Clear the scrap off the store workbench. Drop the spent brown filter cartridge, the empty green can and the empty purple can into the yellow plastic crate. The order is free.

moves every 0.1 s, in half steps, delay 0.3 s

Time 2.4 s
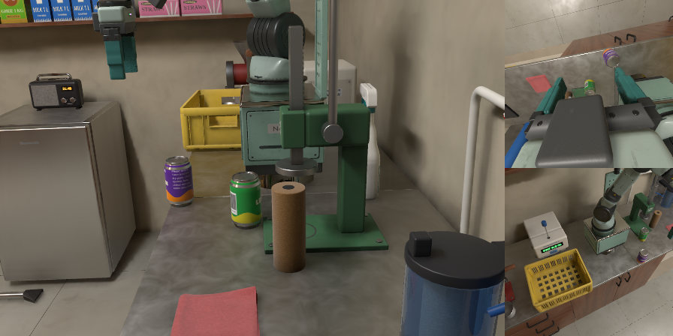C519 R431532491500600500500500600094e485435539

hold
R506510508
R516526523
R530546541500502500500
R540564554
R547578562500504500500
R545584562
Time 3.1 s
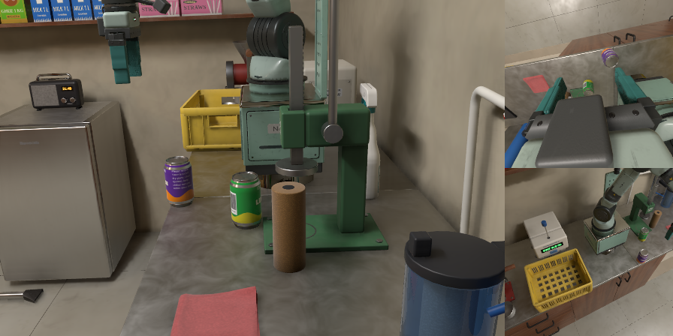C519 R434535494500600500500500600094e486435540

R540586558500504500500
R538590553
R533594544500504500500
R526596534
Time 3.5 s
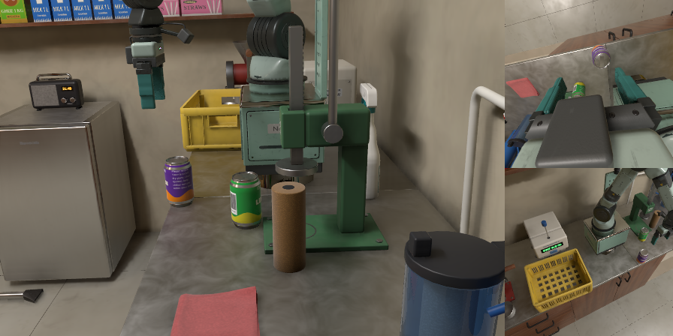C519 R443552507500600500502500600094e487434542

R516586523
R508568512
R504542504
R503518501
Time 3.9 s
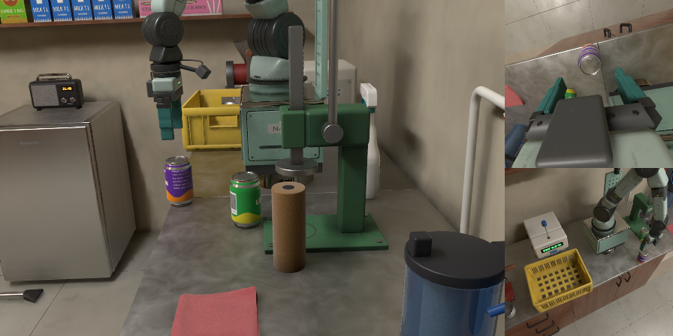C519 R449570515500600500505500600094e479438537

hold
hold
R500502500500500500497
R500516500
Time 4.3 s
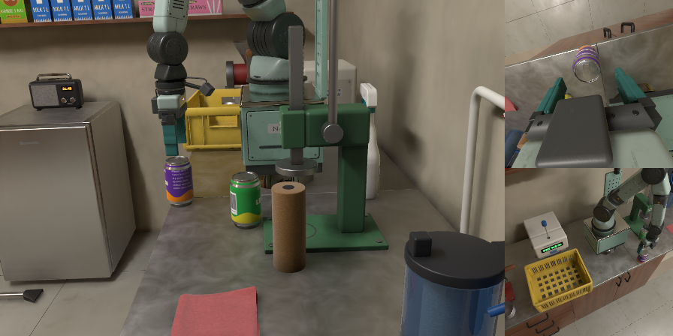C519 R450580516500600500505500600094e472444532

R502534499
R503554496500500500497
R503568496
R502568499500500500497
R500556500
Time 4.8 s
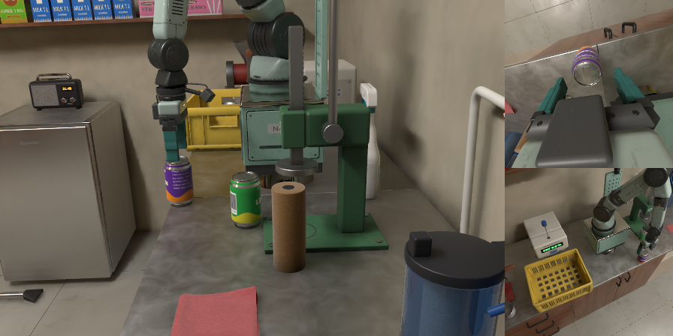C519 R450584516500600500505500600088e469446530

R500542500500500500497
R500526500
R500514500500500500497
hold
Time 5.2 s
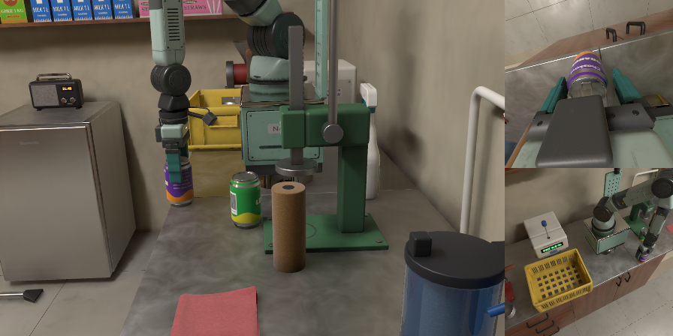C519 R451597516500600500505500600082e460457523

hold
R500498500500500500497
hold
R500500500500500500497
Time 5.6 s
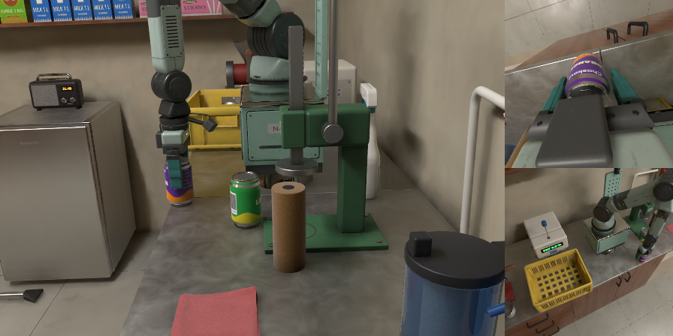C519 R451600516500600500505500600079e457460521

hold
R500500500500500500497
hold
R500500500500500500497
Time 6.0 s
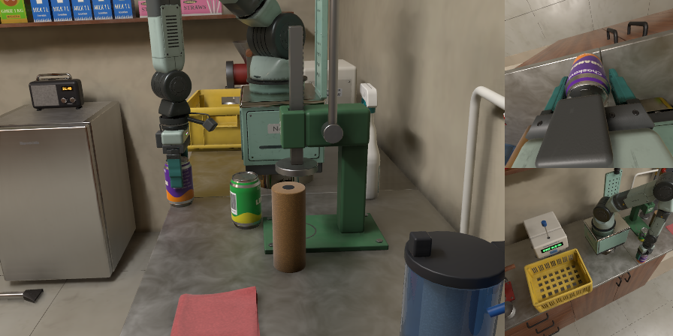C519 R451600516500600500505500600073e458460521

hold
R500500500500500500497
hold
R500498500
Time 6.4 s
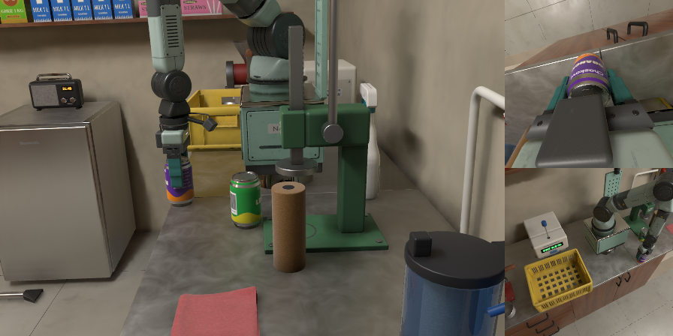C519 R450600516500600500505500600068e458460521

R500486500500500500497
R500470500
R500452500
R500440500
R500442500
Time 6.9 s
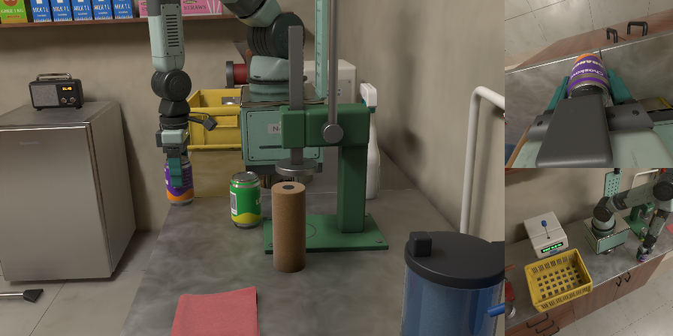C519 R451599516500600500505500600066e458459522

R500454500
R500474500
hold
R500500500
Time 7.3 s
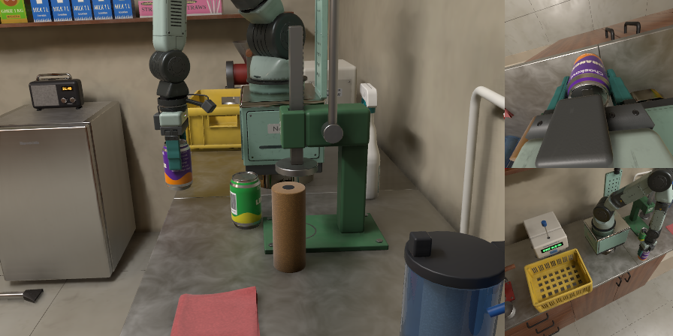C519 R450588516500600500505500600066e466450527

hold
R499498503
R499486507500502500500
R497470517500504500500
R496444531500508500500
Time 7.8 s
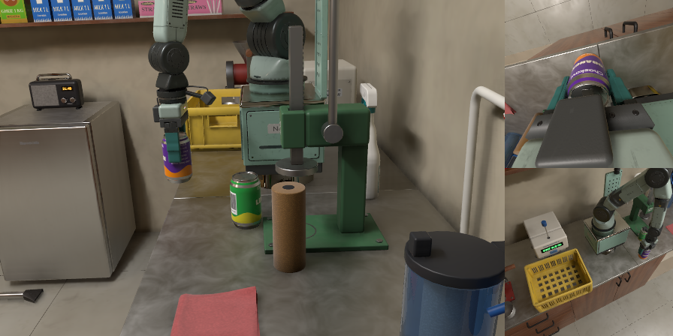C519 R451584516500600500505500600066e468447529

R497424547500510500500
R497412555500512500500
R498408562502514499500
R499408570501516497500
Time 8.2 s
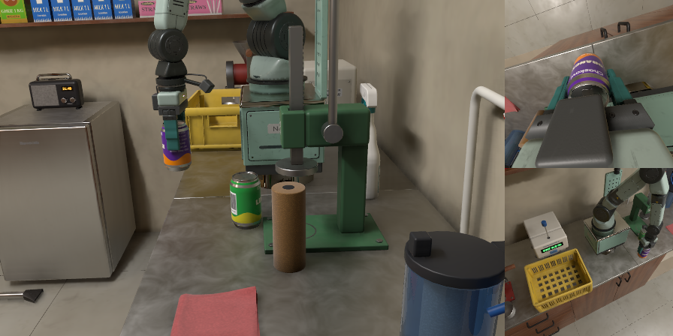C519 R450576521500600500509500600066e473442535

R502414575499516498500
R505420580500516500500
R507424584502518499500
R510432591502520499500
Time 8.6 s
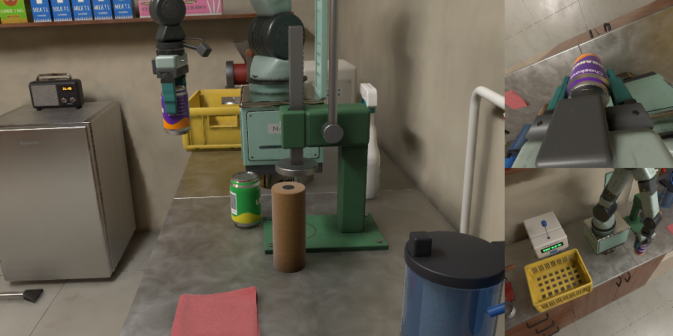C519 R450557534501600500519500598066e489432551

R512440599502522499500
R517452604502524499500
R521464608502524499500
R524478609502524499500
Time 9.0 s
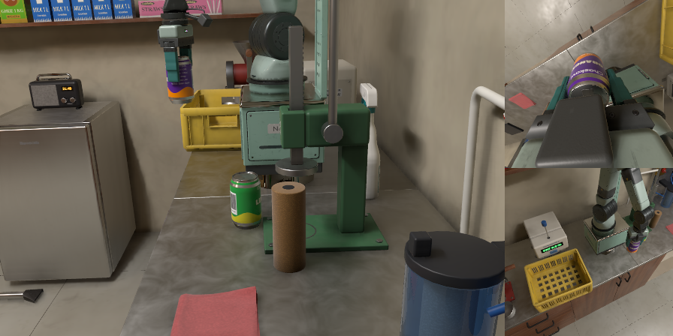C519 R451543550500600499530501595066e508428564

R527488612503524501500
R528500613503524501500
R528508613502524499500
R528514613502524499500
